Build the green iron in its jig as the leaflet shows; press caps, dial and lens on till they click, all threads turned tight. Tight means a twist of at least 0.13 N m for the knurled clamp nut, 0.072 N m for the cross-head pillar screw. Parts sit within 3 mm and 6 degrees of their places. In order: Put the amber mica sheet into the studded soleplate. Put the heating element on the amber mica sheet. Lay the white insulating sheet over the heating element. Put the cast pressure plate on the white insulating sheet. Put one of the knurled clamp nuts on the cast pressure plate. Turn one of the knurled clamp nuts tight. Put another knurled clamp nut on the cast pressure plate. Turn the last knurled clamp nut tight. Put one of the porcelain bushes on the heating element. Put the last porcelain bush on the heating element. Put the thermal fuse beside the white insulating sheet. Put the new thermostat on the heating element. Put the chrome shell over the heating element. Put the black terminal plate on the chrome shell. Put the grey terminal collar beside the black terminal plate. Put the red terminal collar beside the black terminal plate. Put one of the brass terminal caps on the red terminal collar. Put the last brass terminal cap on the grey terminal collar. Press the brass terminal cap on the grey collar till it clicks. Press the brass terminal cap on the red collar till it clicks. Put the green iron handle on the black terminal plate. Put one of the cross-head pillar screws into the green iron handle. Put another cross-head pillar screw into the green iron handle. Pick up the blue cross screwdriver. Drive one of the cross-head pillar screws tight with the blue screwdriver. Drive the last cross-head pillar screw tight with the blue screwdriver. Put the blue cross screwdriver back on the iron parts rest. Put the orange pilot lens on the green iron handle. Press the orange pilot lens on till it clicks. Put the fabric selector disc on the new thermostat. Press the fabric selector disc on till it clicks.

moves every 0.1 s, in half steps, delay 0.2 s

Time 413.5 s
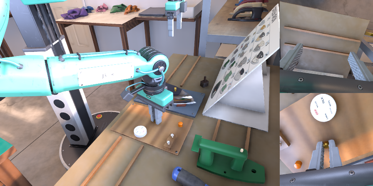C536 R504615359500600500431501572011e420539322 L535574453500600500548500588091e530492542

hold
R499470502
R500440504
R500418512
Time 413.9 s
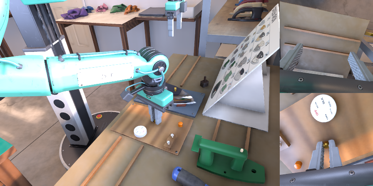C536 R504615358500600500431500572011e420539322 L535574453500600500548500588091e530492542

R497414527
R498434556
R497464583
R496486599
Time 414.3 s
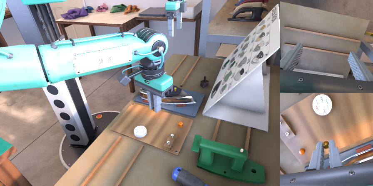C536 R503600361500600500431500572011e420535318 L534574453500600500548500588091e530492542

R495494601
R494496603
R494494603
R496494604503500499500
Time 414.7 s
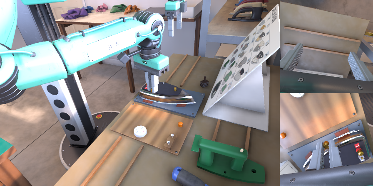C536 R503596379500600500431500572011e427542325 L535574454500600500548500588091e530492542

R496500597
R496518566
R497534531
R496528510
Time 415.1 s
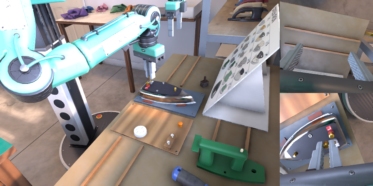C536 R502595400500600501431500572011e435551336 L535574454500600500548500588091e530492542

hold
hold
hold
hold
